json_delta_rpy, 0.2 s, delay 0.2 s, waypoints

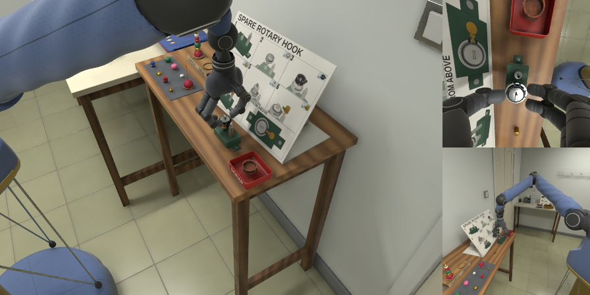R 460 -670 69, -2 1 -100, -75 66 2, 34, tips 0 -29 158, 15 27 160, -15 28 160. Base. Camera -296 -925 738, 67 24 -70, 30 -95 -4

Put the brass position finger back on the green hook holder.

{"arm": {"position": {"x": 7.5, "y": 12.5, "z": 41.6}, "rotation": {"roll": -0.2, "pitch": -0.3, "yaw": 0.8}, "thumb": {"thumb_x": 0.0, "thumb_y": 0.2, "thumb_z": 0.0}, "index": {"index_x": 0.0, "index_y": -0.6, "index_z": -0.1}, "middle": {"middle_x": 0.0, "middle_y": -0.4, "middle_z": -0.1}}}
